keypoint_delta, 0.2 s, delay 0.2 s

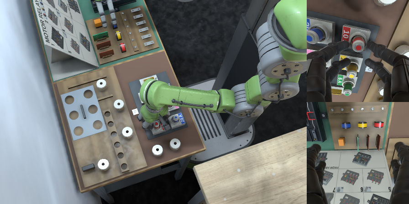R -177 1053 805, 0 100 0, 33 0 -94, 126, tips 18 -74 147, 18 74 147, -18 74 147, -18 -74 147. L 12 1202 411, 0 100 0, -87 0 -49, 30, tips 19 24 147, 18 -23 147, -18 -22 146, -18 22 146. Base. Camera 1261, 1 93 37, 100 -1 0

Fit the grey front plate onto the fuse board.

R500500500 L499488500509500506491500495t500494499i500505499m500504500r500496500 B500500500
